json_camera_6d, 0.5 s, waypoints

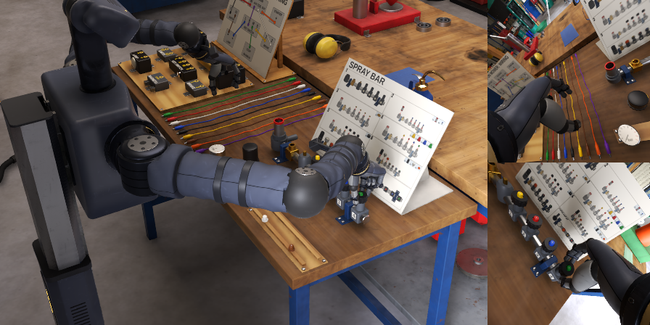R 300 84 1722, 5 84 54, 59 -46 67, 34, tips 14 22 124, 24 70 125, 6 71 125, -10 41 60, -21 39 55. L -58 -227 2033, 5 83 55, -79 37 -48, 60, tips 15 -9 124, 24 -84 125, 6 -85 126, -10 -40 66, -21 -39 60. Base. Camera 1985, -5 -83 -55
{"right": {"position": [0.300, 0.084, 1.722], "rotation": [-0.809, -0.285, 0.514, 0.586, -0.459, 0.668], "gripper": 0.034, "thumb": [0.014, 0.022, 0.124], "index": [0.024, 0.070, 0.125], "middle": [0.006, 0.071, 0.125], "ring": [-0.010, 0.041, 0.060], "little": [-0.021, 0.039, 0.055]}, "left": {"position": [-0.058, -0.227, 2.033], "rotation": [0.605, 0.411, -0.682, -0.795, 0.368, -0.483], "gripper": 0.060, "thumb": [0.015, -0.009, 0.124], "index": [0.024, -0.084, 0.125], "middle": [0.006, -0.085, 0.126], "ring": [-0.010, -0.040, 0.066], "little": [-0.021, -0.039, 0.060]}, "base": [0.000, 0.000, 0.000]}

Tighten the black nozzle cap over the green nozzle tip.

{"right": {"position": [0.301, 0.083, 1.722], "rotation": [-0.996, 0.080, -0.036, -0.074, -0.539, 0.839], "gripper": 0.033, "thumb": [0.014, 0.023, 0.124], "index": [0.024, 0.071, 0.125], "middle": [0.006, 0.070, 0.125], "ring": [-0.010, 0.041, 0.063], "little": [-0.021, 0.039, 0.058]}, "left": {"position": [-0.057, -0.227, 2.033], "rotation": [0.605, 0.411, -0.682, -0.795, 0.368, -0.483], "gripper": 0.060, "thumb": [0.015, -0.009, 0.124], "index": [0.024, -0.084, 0.125], "middle": [0.006, -0.085, 0.125], "ring": [-0.010, -0.040, 0.066], "little": [-0.022, -0.039, 0.059]}, "base": [0.000, 0.000, 0.000]}
